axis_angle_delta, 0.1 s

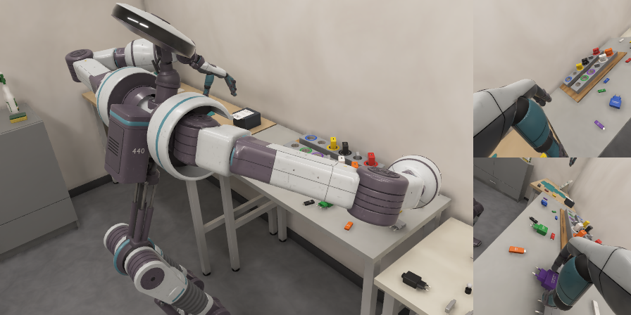R 649 -416 50, 1 0 -100, 23 97 0, 31, tips 21 23 153, 22 93 154, 9 55 92. L 535 397 325, 0 0 -100, -97 26 0, 119, tips 22 14 152, 30 -130 154, 6 -130 154. Base. Camera -432 -1093 1008, 49 72 -50, 79 -61 -9

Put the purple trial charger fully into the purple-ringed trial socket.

right position: 0.1 0.4 -0.1; gripper: 3.1; thumb: 0.0 0.0 0.0; index: 0.0 0.0 0.0; middle: 0.0 0.0 0.0
left position: 0.0 0.0 0.0
base: 0.0 0.0 0.0
